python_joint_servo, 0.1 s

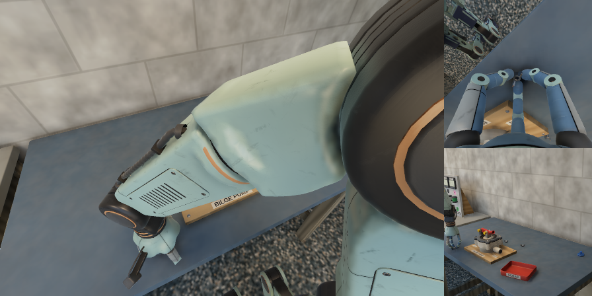R joints -43 4 126 -11 42 29, 253 240 15, 0 0 -100, 93 37 0, 15, tips 0 -17 146, 13 7 146, -13 7 146. Torso joints 156. Base. Camera 55 178 546, 62 -28 -73, -41 -91 0
arm.servo_j([-0.745, 0.068, 2.198, -0.198, 0.734, 0.506])
arm.gripper.move(0.015)
arm.move_thumb(0.000, -0.017, 0.146)
arm.move_index(0.013, 0.007, 0.146)
arm.move_middle(-0.013, 0.007, 0.146)
torso.move(0.156)
base.move(0.000, 0.000, 0.000)

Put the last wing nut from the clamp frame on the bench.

arm.servo_j([-0.748, 0.031, 2.179, -0.187, 0.790, 0.467])
arm.gripper.move(0.045)
arm.move_thumb(0.000, -0.034, 0.146)
arm.move_index(0.028, 0.016, 0.146)
arm.move_middle(-0.029, 0.016, 0.146)
